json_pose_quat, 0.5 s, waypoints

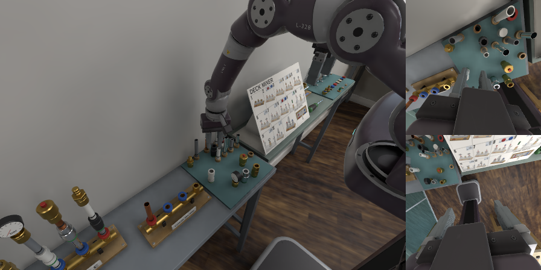R 327 -125 383, 0 0 -100, 0 -100 0, 94. L 506 157 145, 0 1 -100, -57 -82 -1, 30. Base. Camera 124 585 677, 54 -53 -65, -69 -72 1
{"right": {"position": [0.327, -0.125, 0.383], "rotation": [0.001, 1.000, 0.000, -0.001], "gripper": 0.094}, "left": {"position": [0.506, 0.157, 0.145], "rotation": [0.004, -0.955, 0.297, 0.001], "gripper": 0.030}, "base": [0.000, 0.000, 0.000]}

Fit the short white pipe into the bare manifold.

{"right": {"position": [0.327, -0.126, 0.383], "rotation": [0.000, 1.000, 0.000, -0.001]}, "left": {"position": [0.513, 0.115, 0.109], "rotation": [0.000, -0.940, 0.342, 0.000]}}
